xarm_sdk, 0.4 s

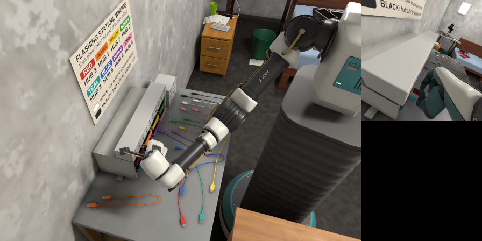R 406 -532 884, 3 -33 -94, -95 -31 8, 0, tips 17 37 105, 20 51 107, 7 45 62, -10 43 55, -22 42 50. Base. Camera 820 -127 1768, -55 -34 -76, -52 85 0
arm.set_servo_cartesian([406.4, -532.4, 884.0, 175.4, -18.7, -70.2])
arm.set_gripper_position(0)
arm.move_thumb(17.2, 37.0, 104.6)
arm.move_index(19.8, 51.0, 106.5)
arm.move_middle(6.5, 45.0, 61.8)
arm.move_ring(-10.1, 43.3, 55.5)
arm.move_little(-22.0, 41.8, 50.3)
base.move(0.0, 0.0, 0.0)

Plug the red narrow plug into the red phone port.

arm.set_servo_cartesian([405.9, -529.7, 884.0, 175.4, -18.7, -70.2])
arm.move_thumb(18.2, 43.8, 101.3)
arm.move_index(20.8, 44.5, 103.1)
arm.move_middle(6.5, 44.6, 64.3)
arm.move_ring(-10.1, 42.8, 57.3)
arm.move_little(-20.9, 41.0, 52.9)
base.move(0.0, -0.1, 0.0)
